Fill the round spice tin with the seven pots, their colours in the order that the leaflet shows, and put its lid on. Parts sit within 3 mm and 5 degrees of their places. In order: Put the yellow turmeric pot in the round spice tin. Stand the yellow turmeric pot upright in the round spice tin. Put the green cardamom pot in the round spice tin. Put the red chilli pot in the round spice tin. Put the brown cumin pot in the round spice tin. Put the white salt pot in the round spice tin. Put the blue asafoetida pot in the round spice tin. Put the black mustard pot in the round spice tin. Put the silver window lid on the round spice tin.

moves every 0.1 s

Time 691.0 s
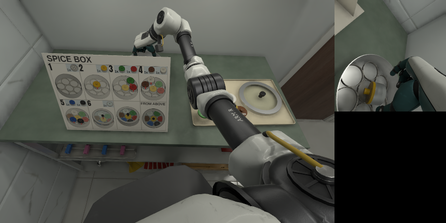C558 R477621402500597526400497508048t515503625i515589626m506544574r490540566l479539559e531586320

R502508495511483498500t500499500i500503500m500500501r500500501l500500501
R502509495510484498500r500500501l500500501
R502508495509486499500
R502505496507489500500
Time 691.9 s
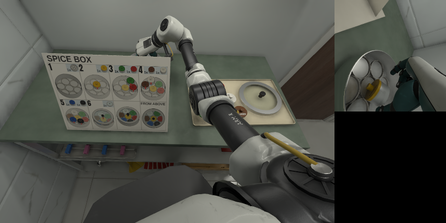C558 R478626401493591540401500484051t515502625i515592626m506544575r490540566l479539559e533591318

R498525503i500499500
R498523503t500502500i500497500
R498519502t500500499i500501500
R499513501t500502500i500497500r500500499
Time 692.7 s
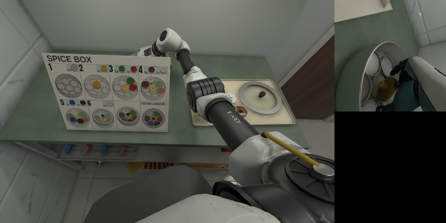C558 R477638403493591540401500484049t516503625i515590626m506544574r490540567l479539560e531589319

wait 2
Rt500503500i500497500
Rt500503500i500497500
Ri500496500
Rt500503500i500496500
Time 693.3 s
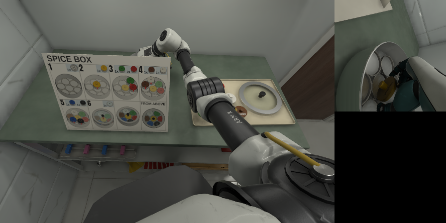C558 R477638403493591540401500484040t516508625i515584626m506543574r490540567l479539560e531589319

Rt500503500i500496500
Ri500496500
Rt500503500i500501500
Rt500503500
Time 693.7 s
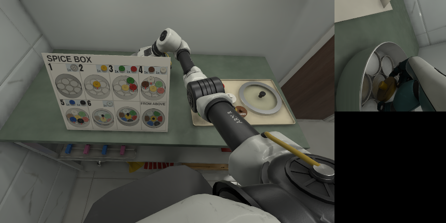C558 R477638403493591540401500484037t516511625i515582626m506544574r490540567l479539560e531589319

hold
Rt500501500i500497500r500500499
Rt500506499i500492499m500500497r500500497l500501498
Rl501500497
Rt500507499i501492499m500500497r500500497l501500497
Rt500508500m500500497r500500497l501500498
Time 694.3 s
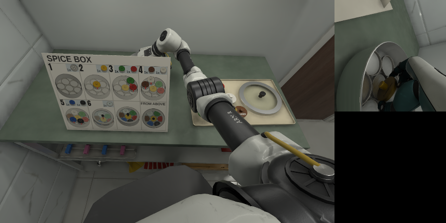C558 R477638403493592540401500484035t516512624i515580625m506544571r490540563l479539557e531589319

Rm500500497r500500497l500500498
Ri500493500m500500497r500500497l500500498
Rm500500497r500500497l500500498
R499494498t500506500i500494500m500500497r500501498l500501498
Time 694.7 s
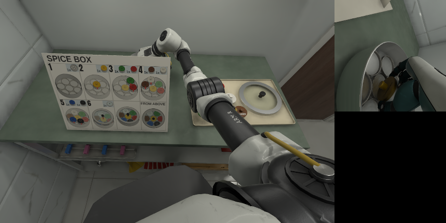C558 R477638403493592540401500484035t515513625i515581626m506544567r490540560l479539554e531589319

R498487497t500505499
R497481496i500495499r500502499
R497480495t500504500m500500501r500501500
R498484496t500504500i500496500r500501501l500500501
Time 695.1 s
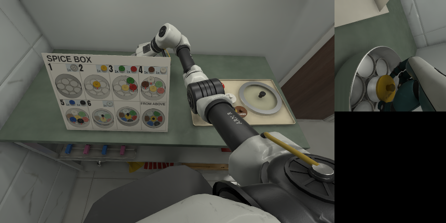C558 R476632402493591540401500484035t515512624i515580625m506544566r490541559l479540553e531590318

R499490497
Rm500500501
Rm500500501r500500501l501500501
hold
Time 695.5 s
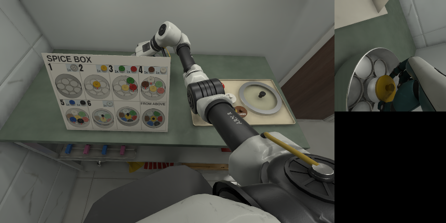C558 R476631402493592540401500484035t515512625i515581626m506544568r490542560l479540554e531590318

Rm500500501
hold
hold
R498501500l500500501
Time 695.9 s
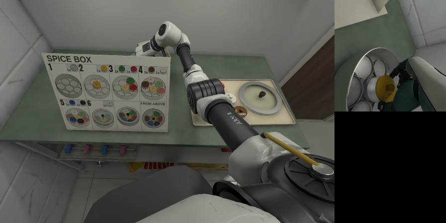C558 R476631402493591540401500484035t515512625i515581626m506544568r490542561l479540555e531590318

R496504501
R496506501
R498505500
R500504499501500500500
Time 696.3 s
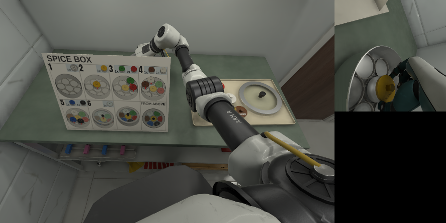C558 R475634403493592540401500484035t515512625i515581626m506544568r490542561l479540556e530588319

R500503499
R500504499
R499503501t500503500i501497500
Rt500501500i500499500
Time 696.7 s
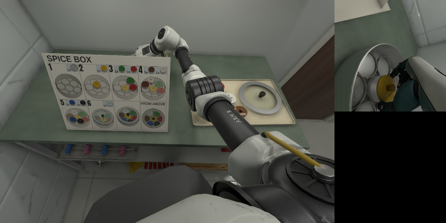C558 R475636404493591540401500484036t515512625i515581626m506544568r490542561l479540556e530588319

Rt500499500i500501500
Rt500497500i500504500
R500499498t500495500i500506500
Rt500491500i500509500m500500503r500500502l500500502
